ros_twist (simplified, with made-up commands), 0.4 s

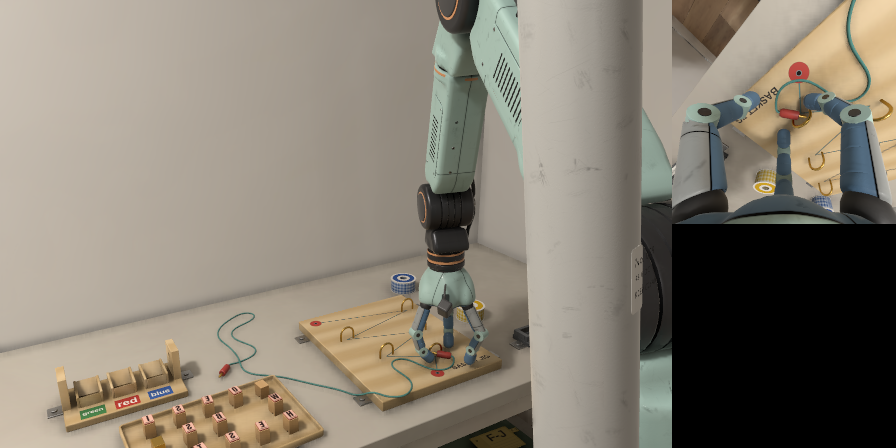R 330 -247 37, -7 -1 -100, 99 8 -7, 55, tips 0 -39 147, 30 17 147, -29 16 147. Base. Camera -174 483 548, 69 -65 -31, -69 -72 -2

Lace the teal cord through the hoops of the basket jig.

twist: {linear: {x: -0.002, y: -0.003, z: -0.002}, angular: {x: 0.00, y: -0.01, z: 0.14}}
gripper: {position: 0.054}
thumb: {thumb_x: 0.000, thumb_y: 0.000, thumb_z: 0.000}
index: {index_x: -0.009, index_y: -0.005, index_z: 0.002}
middle: {middle_x: 0.009, middle_y: -0.005, middle_z: 0.002}
cmd_vel: {linear: {x: 0.000, y: 0.000}, angular: {z: 0.000}}
